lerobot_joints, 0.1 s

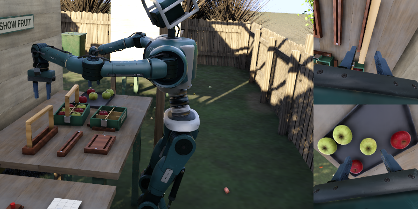R joints 99 63 -118 73 -80 73 -144, 491 -478 112, -1 0 -100, 47 88 0, 72. L joints 89 21 -80 55 83 -98 -62, 605 173 216, 0 0 -100, 99 -11 0, 46. Torso joints 453. Base. Camera 90 1670 685, 0 -95 -31, -100 -1 5
{"right_j1.pos": 99.4, "right_j2.pos": 63.2, "right_j3.pos": -117.5, "right_j4.pos": 73.5, "right_j5.pos": -79.8, "right_j6.pos": 73.4, "right_j7.pos": -144.2, "right_grip.pos": 65, "left_j1.pos": 89.1, "left_j2.pos": 21.0, "left_j3.pos": -80.0, "left_j4.pos": 55.4, "left_j5.pos": 83.4, "left_j6.pos": -97.5, "left_j7.pos": -62.3, "left_grip.pos": 42, "t1.pos": 453.4, "forward.pos": 0.0, "left.pos": 0.0, "turn_left.pos": 0.0}

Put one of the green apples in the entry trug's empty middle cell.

{"right_j1.pos": 99.2, "right_j2.pos": 63.0, "right_j3.pos": -117.7, "right_j4.pos": 73.4, "right_j5.pos": -80.0, "right_j6.pos": 73.3, "right_j7.pos": -143.8, "right_grip.pos": 65, "left_j1.pos": 89.1, "left_j2.pos": 21.0, "left_j3.pos": -79.9, "left_j4.pos": 55.4, "left_j5.pos": 83.4, "left_j6.pos": -97.5, "left_j7.pos": -62.3, "left_grip.pos": 42, "t1.pos": 453.4, "forward.pos": 0.0, "left.pos": 0.0, "turn_left.pos": 0.0}
